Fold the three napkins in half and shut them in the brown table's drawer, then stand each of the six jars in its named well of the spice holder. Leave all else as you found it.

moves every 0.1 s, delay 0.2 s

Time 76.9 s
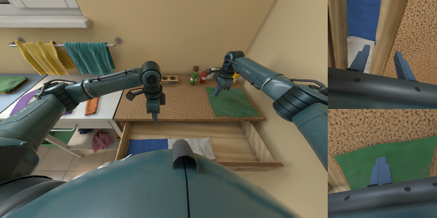C551 R572617375500600500497500600000e585556301 L486608329500600500497500600051e413565312

hold
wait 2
R500503500
R500507500
R499511500
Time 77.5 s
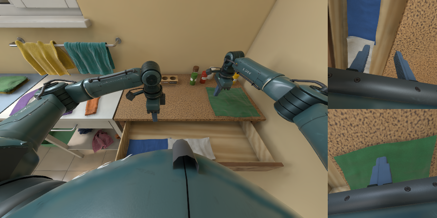C551 R572617375500600501498499600000e585556301 L486608329500600500497500600051e413565312

R499513500
R500514500
R500515500
R500514500
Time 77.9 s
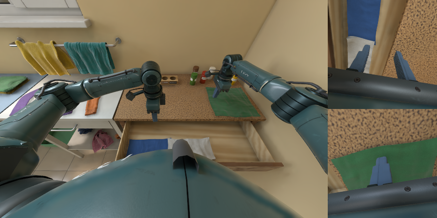C551 R571621375500600501498499600000e584558301 L486608329500600500497500600051e413565312

R499511500
R499508501
R500506500
R500503500
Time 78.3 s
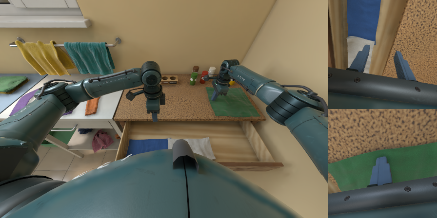C551 R571627375500600501498499600000e582560301 L486608329500600500497500600051e413565312

hold
hold
R496501500
R490501500
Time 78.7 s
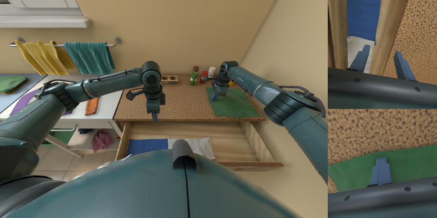C551 R571628375500600501498499600000e582561301 L486608329500600500497500600051e413565312

R482501499
R477501499
R475501499
R475501499
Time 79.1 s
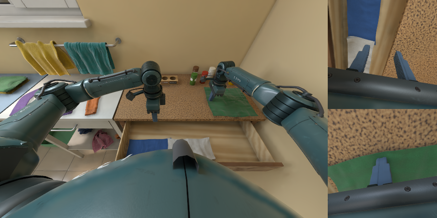C551 R566628375500600501498499600000e581561301 L486608329500600500497500600051e413565312

R476501499
R475501499
R475501499
R476501499
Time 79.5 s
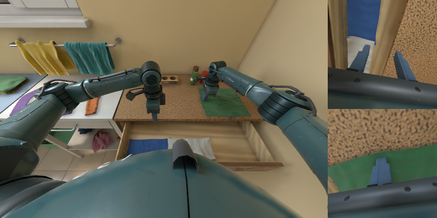C551 R556628374500600501498499600000e578561302 L486608329500600500497500600051e413565312

R476501499
R476501499
R476501499
R476501500
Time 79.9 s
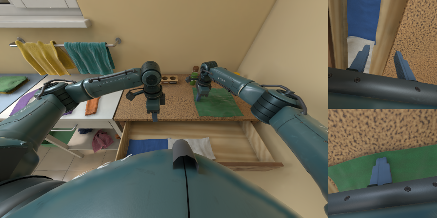C551 R546628374500600501498499600000e573562303 L486608329500600500497500600051e413565313

R476501500
R476501499
R476501499500500500500
R475501499
